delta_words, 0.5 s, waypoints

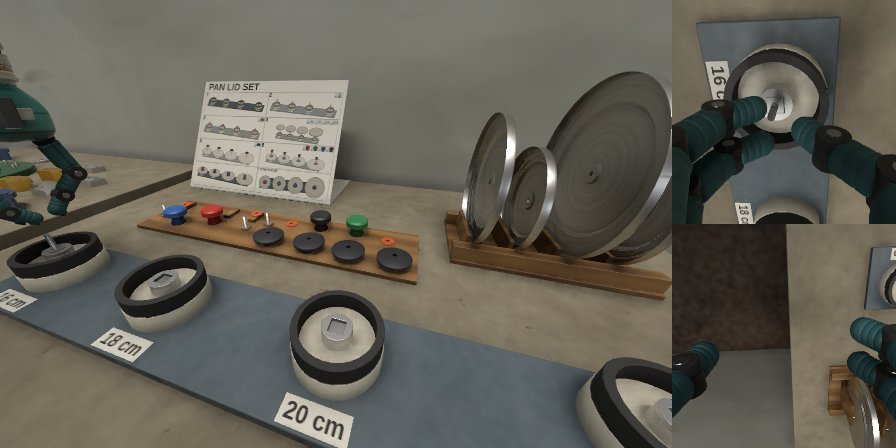R 463 -104 -32, -1 100 0, -95 -1 30, 80, tips 0 -49 145, 12 48 147, -12 48 147. L -392 138 291, -1 100 -9, 39 9 92, 12, tips 0 13 143, 12 -18 147, -12 -13 145. Base. Head 18 29. Camera 235, 0 48 88, 100 0 0

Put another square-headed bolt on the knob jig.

R right 0 open 1t500500500i500501500m500501500 L right 22 down 14 away 146 tipaway 5 ccw 4 open 8t500505502i500499500m500495502 B500500500 E499500
